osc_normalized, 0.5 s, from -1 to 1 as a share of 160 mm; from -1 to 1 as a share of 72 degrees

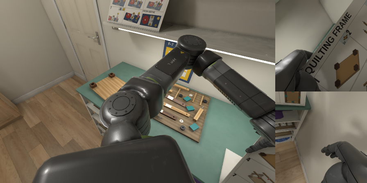R 278 -378 203, -25 5 -97, 95 -16 -26, 96, tips 15 -12 123, 21 106 124, 4 106 125, -13 107 122, -28 104 102. L 475 154 206, 12 1 -99, -97 -20 -12, 96, tips 15 11 123, 24 -102 125, 6 -105 125, -10 -40 66, -22 -39 60. Base. Head 79 44. Camera 8 79 621, 13 71 -69, 98 -19 0

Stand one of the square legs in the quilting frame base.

[0.000, 0.000, 0.000, 0.000, 0.000, 0.000, -1.00, 0.000, 0.000, 0.000, 0.000, 0.000, 0.000, 0.000, 0.000, 0.000, 0.000, 0.000, 0.000, 0.000, 0.000, 0.000, 0.001, 0.013, 0.122, -0.173, 0.134, 0.169, -0.12, 0.000, -0.123, 0.002, -0.001, 0.120, 0.001, 0.000, 0.120, 0.000, 0.000, 0.000, 0.000, 0.000, 0.000, 0.000, 0.000, 0.000, 0.000, 0.000, 0.000]
